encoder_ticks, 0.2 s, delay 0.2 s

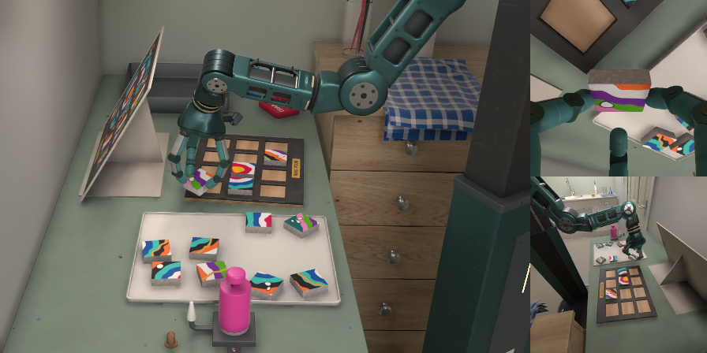R joints -57 23 78 -27 -85 -100, 356 393 78, -10 24 -96, -93 32 18, 47, tips 0 -35 152, 32 19 152, -21 12 149. Torso joints 802. Base. Camera -825 1038 850, 71 -50 -50, -55 -83 5
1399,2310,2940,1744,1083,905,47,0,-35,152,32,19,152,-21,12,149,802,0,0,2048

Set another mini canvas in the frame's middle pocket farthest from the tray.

1445,2312,2927,1586,856,1286,32,0,-26,150,21,12,149,-20,12,149,802,0,0,2048
